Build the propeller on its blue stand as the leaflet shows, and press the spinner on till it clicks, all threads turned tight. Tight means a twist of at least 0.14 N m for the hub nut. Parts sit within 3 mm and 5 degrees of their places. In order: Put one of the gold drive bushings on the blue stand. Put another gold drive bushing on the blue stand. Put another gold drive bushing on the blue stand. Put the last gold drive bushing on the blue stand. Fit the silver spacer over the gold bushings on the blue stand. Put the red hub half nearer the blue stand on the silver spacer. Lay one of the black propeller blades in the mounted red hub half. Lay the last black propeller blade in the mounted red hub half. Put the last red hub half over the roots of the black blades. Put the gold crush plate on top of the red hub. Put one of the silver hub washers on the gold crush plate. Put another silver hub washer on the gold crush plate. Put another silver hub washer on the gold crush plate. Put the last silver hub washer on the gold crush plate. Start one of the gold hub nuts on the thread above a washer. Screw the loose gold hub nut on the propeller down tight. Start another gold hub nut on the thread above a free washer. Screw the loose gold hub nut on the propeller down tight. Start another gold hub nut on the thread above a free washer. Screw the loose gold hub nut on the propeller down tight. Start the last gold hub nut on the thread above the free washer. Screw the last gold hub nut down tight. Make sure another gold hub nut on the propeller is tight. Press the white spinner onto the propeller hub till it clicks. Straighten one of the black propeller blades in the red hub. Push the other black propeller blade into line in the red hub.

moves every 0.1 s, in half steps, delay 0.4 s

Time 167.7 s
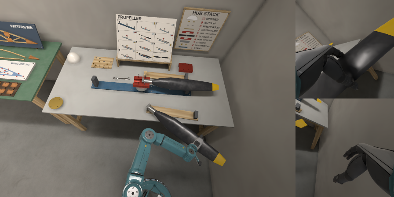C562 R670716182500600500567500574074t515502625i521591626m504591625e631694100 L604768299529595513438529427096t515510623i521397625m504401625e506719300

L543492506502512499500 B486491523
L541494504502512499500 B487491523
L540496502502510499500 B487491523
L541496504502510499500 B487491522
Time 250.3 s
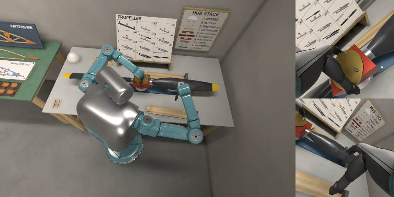C562 R565726387500600500533500594096t515478618i521615618m504617620e577712303 L497757439501600494492494400096t515520619i522381615m504382618e433694453

hold
Lt500501499
hold
hold
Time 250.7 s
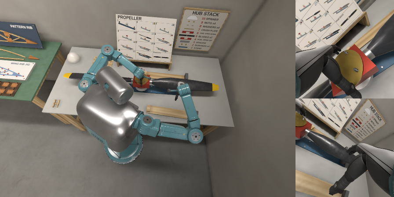C562 R565726387500600500533500594096t515478618i521615618m504617620e577712303 L497757439501600494492494400096t515531612i522373609m504374612e433693453

L500478500
L500454500
L500432500e492458494
L500422500
L500430500
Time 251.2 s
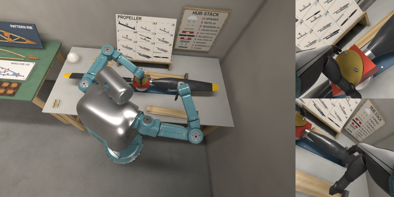C562 R565726387500600500533500594096t515478618i521615618m504617620e577712303 L497757439501600494492494400096t515532611i521375611m504375612e433693453

L500448500e495462489
L498472501e497470490
Le497488497
L500500500
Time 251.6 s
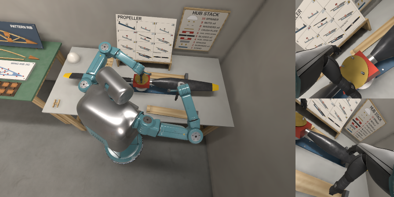C562 R565726387500600500533500594096t515478618i521615618m504617620e577712303 L497742439501600494492494400096t515532611i521375611m504375612e431686452

hold
hold
Lt500498502i499503503m500507503
Lt500493506i496509507m499535505
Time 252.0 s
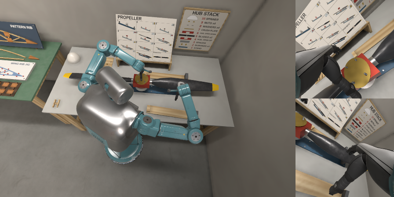C562 R565726387500600500533500594096t515478618i521615618m504617620e577712303 L497737439501600494492494400096t515532611i521375611m504375612e430680450

Lt501487509i495515510m500569486
Lt501484509i495516509m502568466
Lt500487507i497512506m503543464
Lm502516474
hold
